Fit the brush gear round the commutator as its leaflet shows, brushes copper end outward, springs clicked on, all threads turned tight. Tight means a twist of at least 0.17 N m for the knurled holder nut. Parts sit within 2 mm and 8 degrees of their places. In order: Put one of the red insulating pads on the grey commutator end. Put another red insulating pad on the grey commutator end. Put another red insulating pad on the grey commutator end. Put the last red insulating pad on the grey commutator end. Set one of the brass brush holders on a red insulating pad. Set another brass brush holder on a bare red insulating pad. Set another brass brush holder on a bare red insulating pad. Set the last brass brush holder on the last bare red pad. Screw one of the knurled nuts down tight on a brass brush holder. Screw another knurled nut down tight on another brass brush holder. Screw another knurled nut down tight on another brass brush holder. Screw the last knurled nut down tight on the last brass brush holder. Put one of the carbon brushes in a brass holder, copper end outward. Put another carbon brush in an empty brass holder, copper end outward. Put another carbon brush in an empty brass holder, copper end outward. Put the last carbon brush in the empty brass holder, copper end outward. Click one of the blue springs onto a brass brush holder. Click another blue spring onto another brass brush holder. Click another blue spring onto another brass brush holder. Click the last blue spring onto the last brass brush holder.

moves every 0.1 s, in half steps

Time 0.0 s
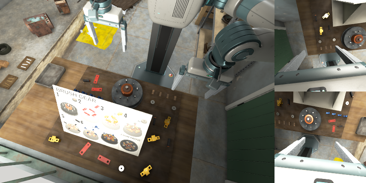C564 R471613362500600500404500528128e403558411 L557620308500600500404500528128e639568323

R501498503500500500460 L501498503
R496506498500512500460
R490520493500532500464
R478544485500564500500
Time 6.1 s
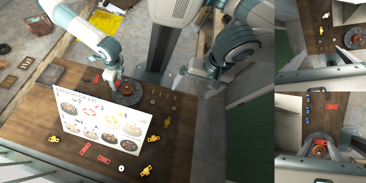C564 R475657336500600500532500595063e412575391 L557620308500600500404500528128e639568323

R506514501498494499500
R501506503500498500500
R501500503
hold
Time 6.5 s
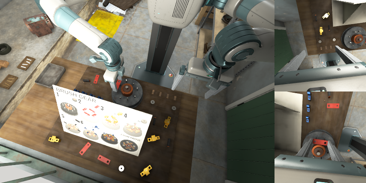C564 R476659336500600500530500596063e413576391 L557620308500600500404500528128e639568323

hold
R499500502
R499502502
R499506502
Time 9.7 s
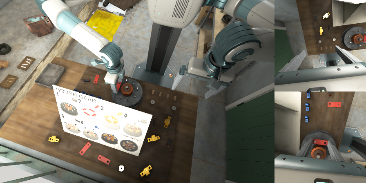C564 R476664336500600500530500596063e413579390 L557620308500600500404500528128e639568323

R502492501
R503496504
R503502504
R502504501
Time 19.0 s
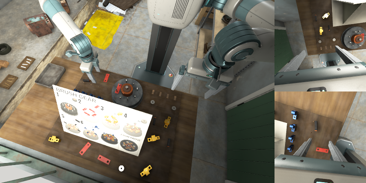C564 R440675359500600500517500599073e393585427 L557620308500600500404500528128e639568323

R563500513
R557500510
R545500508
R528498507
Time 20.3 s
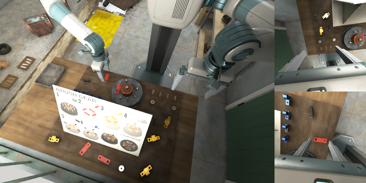C564 R453675362500600500522500598073e395586420 L557620308500600500404500528128e639568323

hold
hold
R502510501
R502522501
R501532503
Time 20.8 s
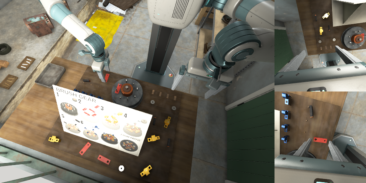C564 R453677362500600500522500598073e395587420 L557620308500600500404500528128e639568323

R501532503e505512489
R499526502
R502520501
R502512501
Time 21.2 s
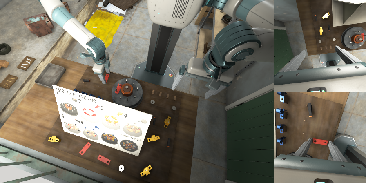C564 R453682362500600500522500598073e396589419 L557620308500600500404500528128e639568323

R502504501
hold
hold
R501498503500500500460
R501498503500500500460
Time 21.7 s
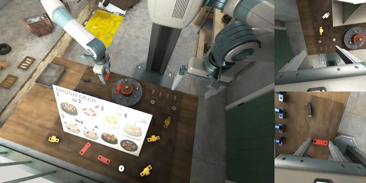C564 R453683362500600500522500598071e396589419 L557620308500600500404500528128e639568323

R501498503500500500460
R502498501500500500490
R502488501500500500490
R502468501500498500490
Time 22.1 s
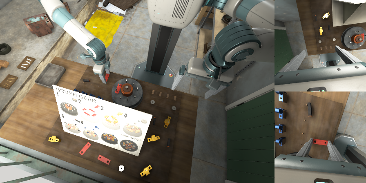C564 R453683362500600500522500598063e396589419 L557620308500600500404500528128e639568323

R513438495500486500500
R535406488500466500500
R557386479500440500500e524440450
R577374471500420500500
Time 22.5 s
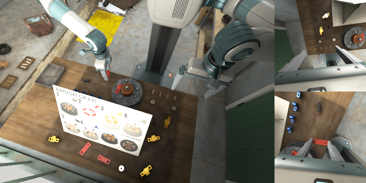C564 R459667359500600499500501600063e397583417 L557620308500600500404500528128e639568323

R594390463502402501500
R608422457502386501500
R617458452500376500500e570472387
R621480452500372500500e577484386
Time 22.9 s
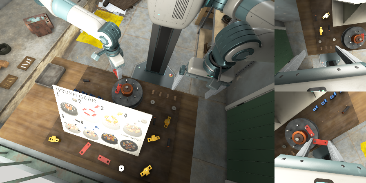C564 R474655353500600500446500584063e406575401 L557620308500600500404500528128e639568323

R613494455498382499500e577496397
R596504462498398499500e568506415
R569516473498426499500
R540524486498456499500
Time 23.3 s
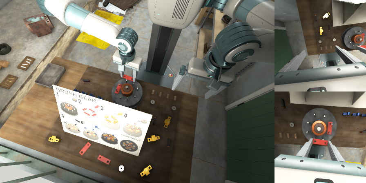C564 R492656345500600500406500534063e417574386 L557620308500600500404500528128e639568323

R518524495
R504516500500494500500
hold
hold
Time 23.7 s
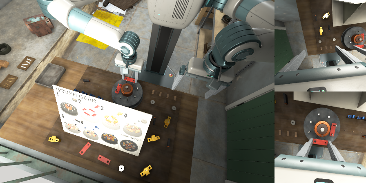C564 R493659345500600500404500529063e419576384 L557620308500600500404500528128e639568323

hold
R501498503
hold
hold
R499498502
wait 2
R498500504
R500502504
R500506504
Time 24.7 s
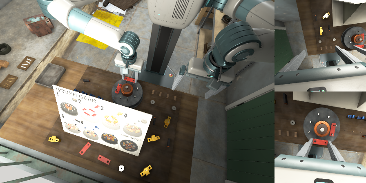C564 R493659345500600500404500530063e419576384 L557620308500600500404500528128e639568323

R501510503
R501514503
R499518502
R499518502
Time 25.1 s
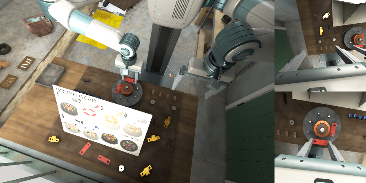C564 R493661345500600500404500530063e419578384 L557620308500600500404500528128e639568323

R499516502
R501514503
R501512503
R501508503
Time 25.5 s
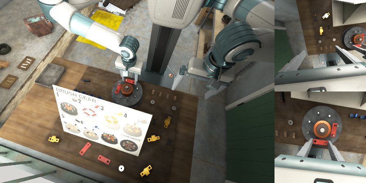C564 R492664345500600500404500530063e419580384 L557620308500600500404500528128e639568323

hold
hold
hold
R501508503
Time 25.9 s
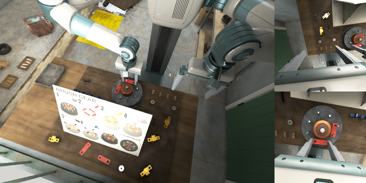C564 R493665345500600500404500530063e419580384 L557620308500600500404500528128e639568323

R501518503
R501526503
R501524503
R501520503
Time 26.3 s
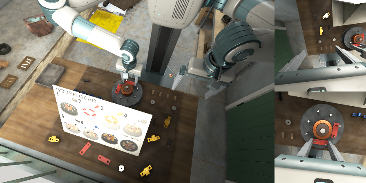C564 R493669345500600500404500530063e419583383 L557620308500600500404500528128e639568323

R501514503
hold
hold
hold
R499500502500500500510
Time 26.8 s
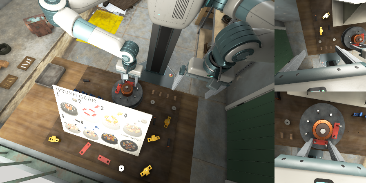C564 R493670345500600500405500530063e419584383 L557620308500600500404500528128e639568323

hold
hold
hold
R502496501
R501478503
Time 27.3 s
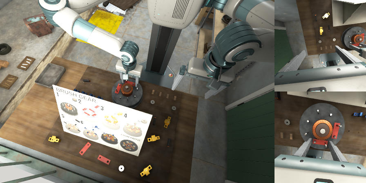C564 R493670345500600500405500530073e419584383 L557620308500600500404500528128e639568323

R501458503e499470502
R501432503
R498420504500504500500
R480422508500530500500
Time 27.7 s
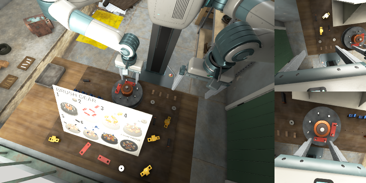C564 R492660345500600500405500531073e419578384 L557620308500600500404500528128e639568323

R458434513500560500500
R435454519500592500500e455472556
R423468525500608500500e451480563
R425480526500606500500e454488562
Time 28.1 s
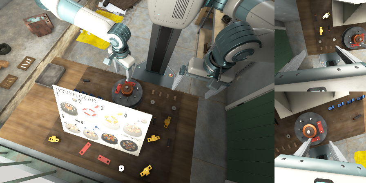C564 R482652348500600499432500574073e412572392 L557620308500600500404500528128e639568323

R436484522500594500500e463494553
R452490517500572500500
R468492511500550500500
R481496506500528500500
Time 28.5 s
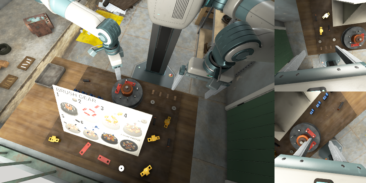C564 R474651351500600499467501594073e406571401 L557620308500600500404500528128e639568323

hold
hold
hold
hold
B500499502
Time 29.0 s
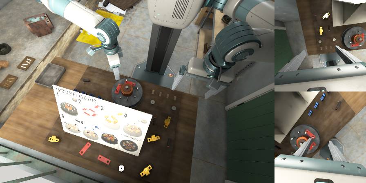C564 R473651351500600500470500595073e406572402 L557620308500600500404500528128e639568323

B499495510
B499490521
B499484533
B498479543
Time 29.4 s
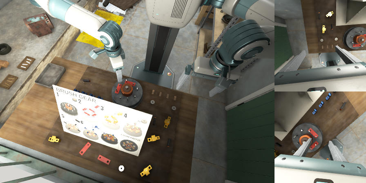C564 R477650346500600500463500593073e406572394 L564620310500600500402500521128e643568329

R499498502 B498474552
B498471560
B498467567
B498465573
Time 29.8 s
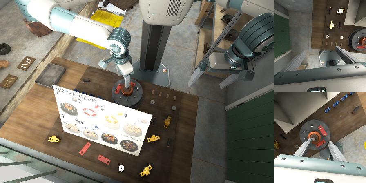C564 R486650338500600500447500585073e407571373 L578620317500600500400500502128e652568349

B498462578
B498461581
B498461581
B499462580
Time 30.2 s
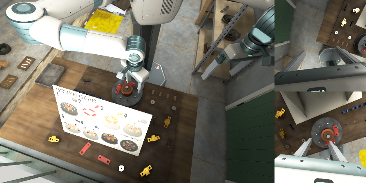C564 R501650329500600500428500570073e416571345 L595620331500600500402500479128e660568379

B498462578
B498464574
B498467568
B498471561
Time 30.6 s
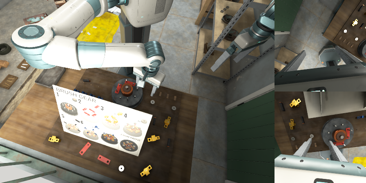C564 R515650324500600500415500553073e430571321 L607620345500600500409500459128e660568407

B498474554
B499479544
B499484534
B499489522
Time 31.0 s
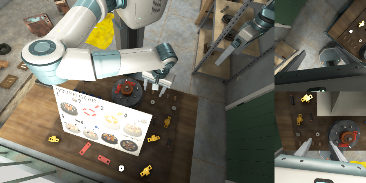C564 R524651322500600500409500542073e441571308 L612620355500600500415500448128e657568425

B499495511
hold
hold
hold
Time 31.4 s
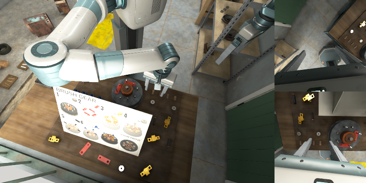C564 R525650322500600500409500541073e442571306 L613620356500600500415500447128e656568427

hold
hold
hold
hold
hold
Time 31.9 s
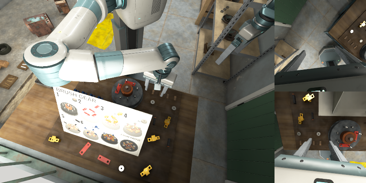C564 R525650322500600500409500542073e442571306 L613620356500600500415500447128e656568427

Re508486502
Re509466504
Re512446508
Re517438511
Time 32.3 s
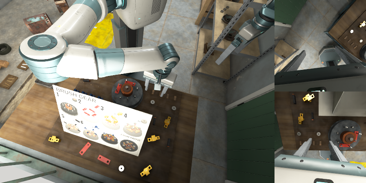C564 R525651322500600500409500542073e443567307 L613620356500600500415500447128e656568427

Re516436512
Re518436513
Re516448512
hold
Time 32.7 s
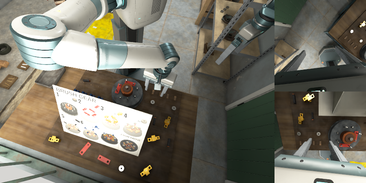C564 R525650322500600500409500541073e445556309 L613620356500600500415500447128e656568427

hold
hold
hold
R508494484
R521488461500498500500
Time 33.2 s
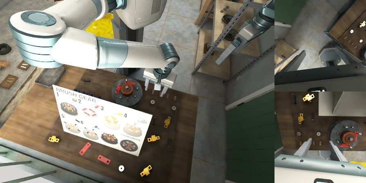C564 R525650322500600500409500542073e446554310 L613620356500600500415500447128e656568427

R537480424500496500500
R550472393500494500500e541504493
R558468368500494500500e550504493
R557466354498492499500e562508492
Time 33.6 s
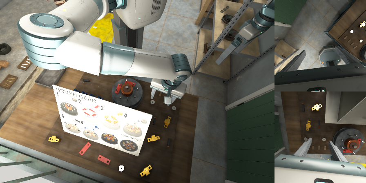C564 R533647306500600501408500539073e451555309 L613620356500600500415500447128e656568427

R549468348498490499500e564518491
R537470342498486499500e564524491
R518476340498484499500
R496484338496482498500
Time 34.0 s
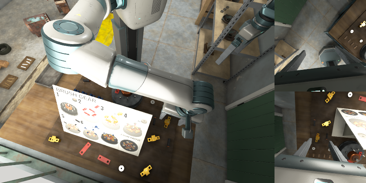C564 R540642280500600501405500532073e461558307 L613620356500600500415500447128e656568427

R463496344496482500500
R430510357496484500500
R399528379497486501500
R375540401e457540492
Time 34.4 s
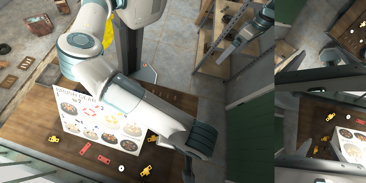C564 R534642258500600501403500524073e463565306 L613620356500600500415500447128e656568427

R358550426
R351556445
R348562464497504501500
R348566475497508501500
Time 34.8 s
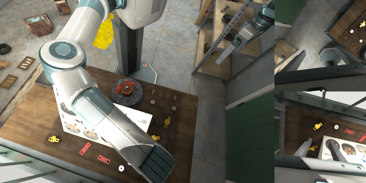C564 R508652244500600500402500522073e449571305 L613620356500600500415500447128e657568427

R347570486498512499500
R351572492500514500500e407536517
R357570497500518500500e418530518
R368566502500518500500e427532518
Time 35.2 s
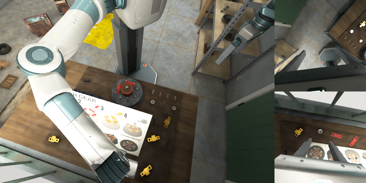C564 R483664241501600500404501529073e432576308 L613620356500600500415500447128e657568427

R385558504499518502500e438530519
R404548505499516502500e454530513
R431534504499512502500e471522508
R454524504500508500500e484514506
